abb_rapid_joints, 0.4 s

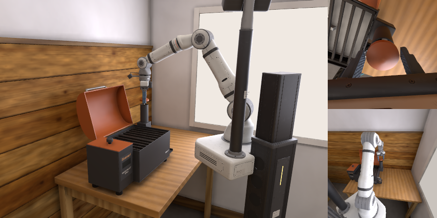R joints -34 27 89 0 63 -31, 529 320 337, 1 1 -100, 90 -43 0, 64. Torso joints 503. Base. Camera -799 897 631, 86 -46 -23, -47 -88 2
MoveAbsJ [-34.3,27.3,89.1,0.1,63.2,-30.5], vmax, fine, tool0;
g_MoveTo 64.3;
Set_torso [502.6];
Set_base [0.0,0.0,0.0];

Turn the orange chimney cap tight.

MoveAbsJ [-34.1,27.5,88.7,0.2,63.8,-86.1], vmax, fine, tool0;
